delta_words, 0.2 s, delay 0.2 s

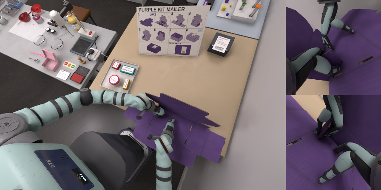R 49 810 62, 1 100 1, 47 -1 88, 81, tips 13 -11 103, 18 89 104, 3 90 105. L 0 808 144, 1 100 0, -97 1 23, 0, tips 15 -30 104, 17 -41 105, 3 -40 104. Base. Camera 1623, -12 94 32, 99 13 0

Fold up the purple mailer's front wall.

R left 3 up 16 near 6 tipnear 1t499500499i500500500m500499502 L down 15 away 3 tipaway 0 open 1t498490497i499507497m500501500 B500500500
